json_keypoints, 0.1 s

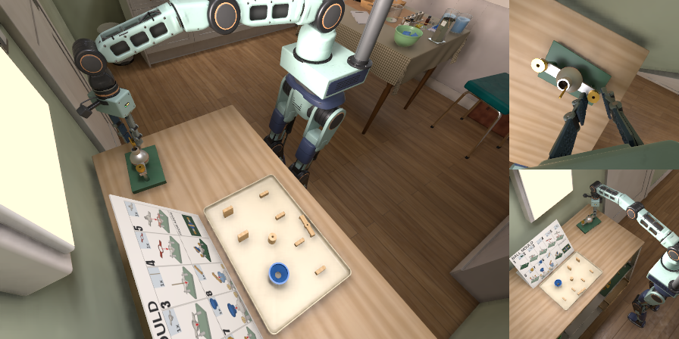R 741 -53 103, 2 0 -100, 64 -76 1, 33. Base. Camera 698 635 695, -33 -49 -80, -85 53 3
{"arm": {"points": [738.7, -53.2, 222.8, 723.9, -33.2, 102.5, 757.9, -73.5, 103.2]}, "base": [0.0, 0.0, 0.000]}

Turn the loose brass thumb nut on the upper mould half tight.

{"arm": {"points": [738.0, -53.2, 223.4, 715.9, -43.4, 102.9, 764.9, -62.8, 103.9]}, "base": [-0.1, 0.1, 0.000]}
